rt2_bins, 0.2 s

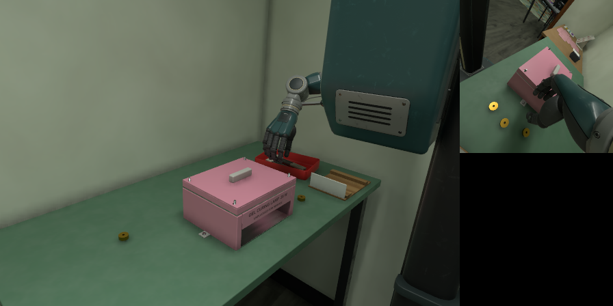R 373 -249 946, 1 1 -100, -14 99 1, 41, tips 15 19 124, 21 75 125, 4 75 125, -12 76 122, -28 78 109. Camera -114 592 1322, 60 -71 -36, -76 -65 3

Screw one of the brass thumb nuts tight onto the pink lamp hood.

0 125 108 100 127 128 135 151 128 126 128 128 129 128 128 127 128 128 128 128 128 128 128
